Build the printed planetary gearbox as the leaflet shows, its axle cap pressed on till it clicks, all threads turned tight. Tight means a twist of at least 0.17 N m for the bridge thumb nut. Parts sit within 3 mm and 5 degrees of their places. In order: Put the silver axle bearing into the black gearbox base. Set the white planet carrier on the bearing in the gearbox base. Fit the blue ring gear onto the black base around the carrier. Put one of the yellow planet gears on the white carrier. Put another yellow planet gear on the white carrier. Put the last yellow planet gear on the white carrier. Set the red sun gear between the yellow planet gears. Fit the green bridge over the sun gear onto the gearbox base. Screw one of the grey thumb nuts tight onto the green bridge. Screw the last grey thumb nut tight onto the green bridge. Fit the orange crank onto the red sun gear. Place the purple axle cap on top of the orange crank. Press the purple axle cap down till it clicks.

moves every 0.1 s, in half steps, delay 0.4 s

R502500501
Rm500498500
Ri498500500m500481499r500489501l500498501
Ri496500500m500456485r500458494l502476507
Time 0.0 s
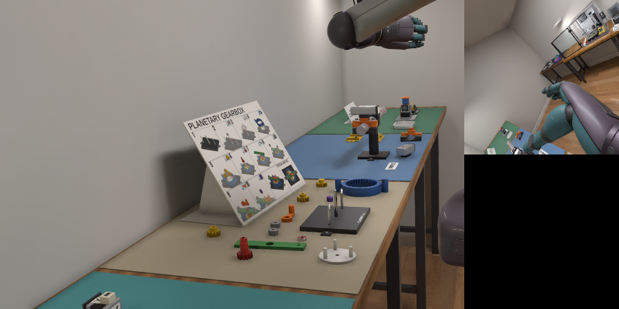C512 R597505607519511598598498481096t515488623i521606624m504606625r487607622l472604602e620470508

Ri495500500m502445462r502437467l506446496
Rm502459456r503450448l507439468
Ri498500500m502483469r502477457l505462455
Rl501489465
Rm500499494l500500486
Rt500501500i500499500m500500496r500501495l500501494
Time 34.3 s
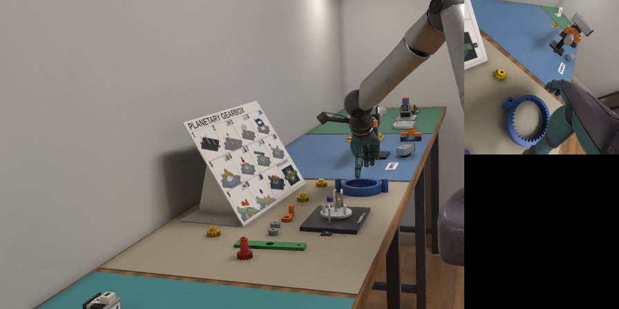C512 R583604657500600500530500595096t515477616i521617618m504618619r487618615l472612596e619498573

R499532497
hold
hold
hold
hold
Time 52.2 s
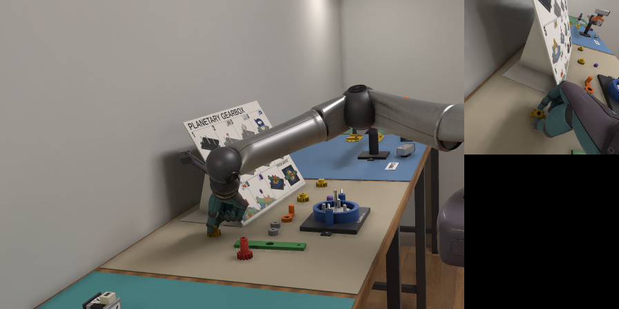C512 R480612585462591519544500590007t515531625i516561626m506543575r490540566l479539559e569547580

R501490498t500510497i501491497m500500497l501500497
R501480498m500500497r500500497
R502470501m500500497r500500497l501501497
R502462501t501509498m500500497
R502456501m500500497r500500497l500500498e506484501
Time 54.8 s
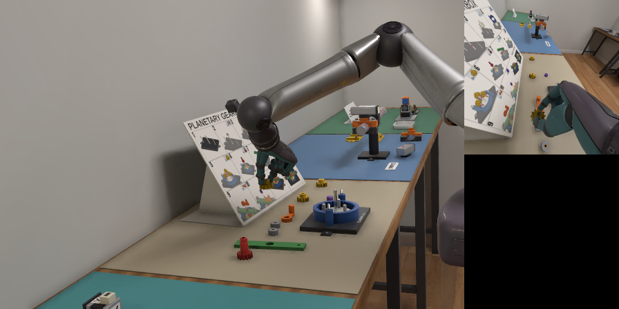C512 R520585593475590536582500557006t515531624i516560625m506545563r490542556l478542551e592506574

R617496523500542500500
R587534516500528500500t502510498r500501500
R551580508500516500500
R525608503
R509610500
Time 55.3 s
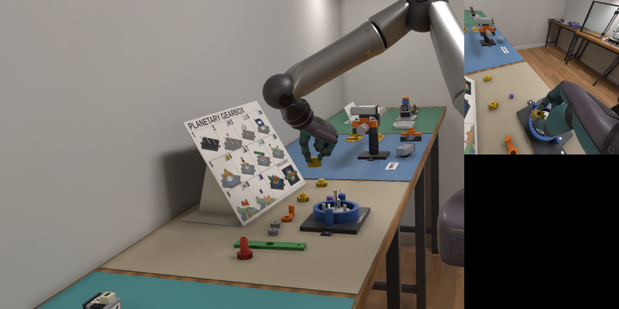C512 R549576599492589544598500519006t515531624i516560625m506545563r490542556l478542551e606492566

R503592497
R503558499
hold
hold
hold
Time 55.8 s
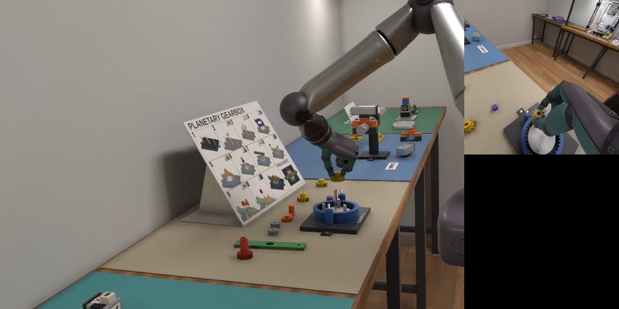C512 R558593601497589545600499509006t516532625i516560625m506545563r490543556l478542551e604499572

R501500498
hold
R501500498500498500500
R502502496500496500500
R502508496501494498500
R502514496e498512510
R501520498
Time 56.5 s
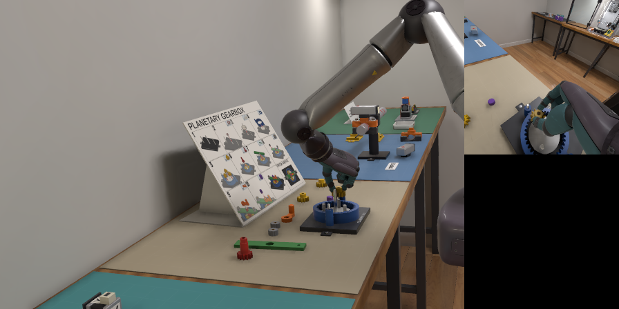C512 R558598601496589545600500509006t516532625i516560625m506545563r490543556l478542551e602501574

R501522498
R501522498
R501522498
R501520498
R501520498
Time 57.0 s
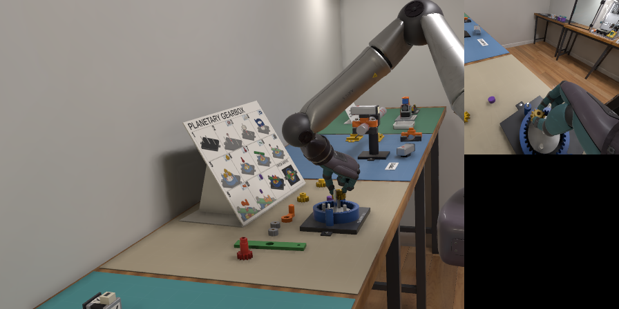C512 R558601601496589545599499512006t516532625i516560625m506545563r490543556l478542551e602503575

R503516499
R503510499
hold
Rt500509497
hold
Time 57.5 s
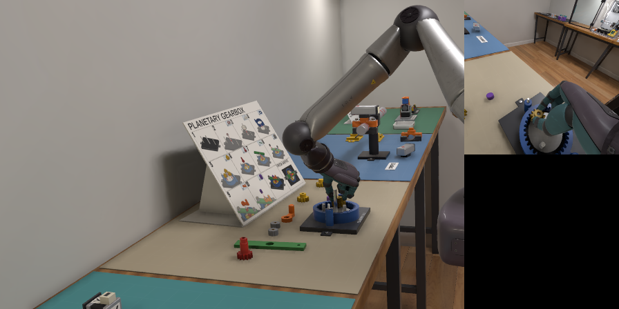C512 R558605600496589545599499512006t516532625i516560625m506545563r490543556l478542551e600506577

hold
hold
hold
R501500498
hold
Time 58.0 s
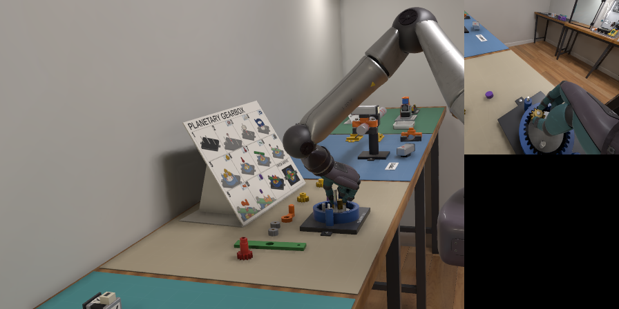C512 R558606600496589545599499512006t516532624i516560625m506545563r490543556l478542551e600506577

hold
Rt500505499i501496499
Rt500499500i500499500
Rt500498500i500502500
Rt500496500i499504500
Rt499495500i499507500m500500502r500499502l500499501
Rt499495500i499507500m500497504r500500504l501497503
Rt499499500i499508500m500500505r500499504l500499504
R503500499t500501500i499508501m500500504r500497504l500499503
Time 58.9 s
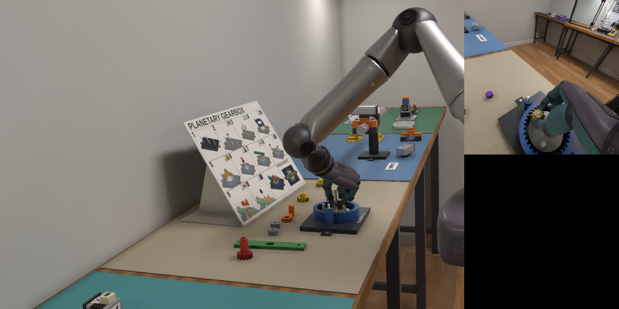C512 R558606600496589545599499512009t516529625i516561625m506545563r490543556l478542551e600506577

R502490501i499508501m500500503r500497504l501499506
R501474503i499508501m500501504r500498504
R499452511i499508501r500500502
R494432519501498503500i500500501m500500502r500500502
R486428535499496502500i500496500m500500502
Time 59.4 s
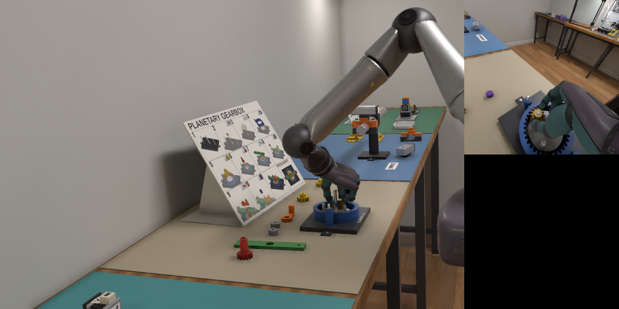C512 R558606600496589545599499512013t515527625i516565624m507544569r490540562l478539556e600506577

R479434552499492502500i500495500r500500502
R471452574498488499500m500500502
R462470593498486499500r500501501e500518515
R456490612498482499500
R449506626497480501500
